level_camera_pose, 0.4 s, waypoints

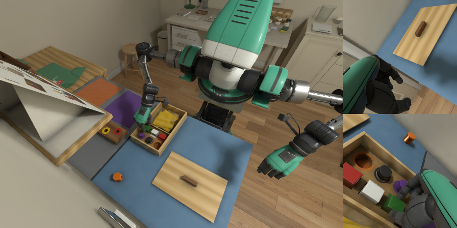R -159 708 490, -1 100 1, -50 0 -87, 11, tips 16 28 125, 15 63 126, 7 45 63, -10 42 56, -22 42 51. L 346 608 222, -1 100 0, 88 1 47, 18, tips 15 -24 124, 15 -70 126, 7 -43 74, -10 -40 66, -22 -39 59. Base. Camera 1534, -2 77 64, 100 3 0
R460677373499600501450500413011t500500500i500500500m500500500r500500500l500500500 L587652306499600500588501547018t500500500i500500500m500500500r500500500l500500500 B500500500

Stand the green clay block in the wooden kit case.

R460677373499600501450500413012t500499500i500501500l501499500 L586652306499600500588501547018t499499500 B499500500
